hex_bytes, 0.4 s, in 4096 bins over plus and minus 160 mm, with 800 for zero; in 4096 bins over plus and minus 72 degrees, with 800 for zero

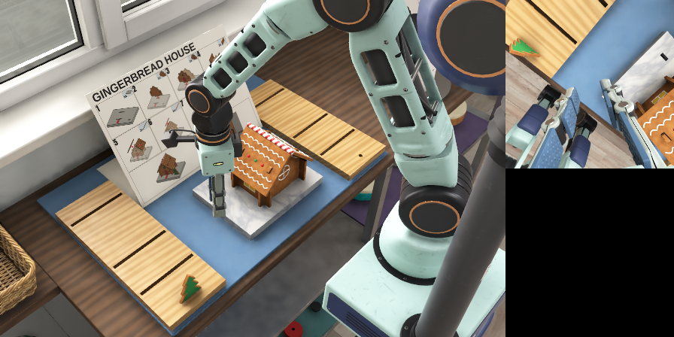R -70 872 773, 0 100 0, -21 0 98, 34. Base. Camera 1052, 0 71 70, 100 0 0

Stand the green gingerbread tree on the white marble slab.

B053EC93980B7F954BC18800800800
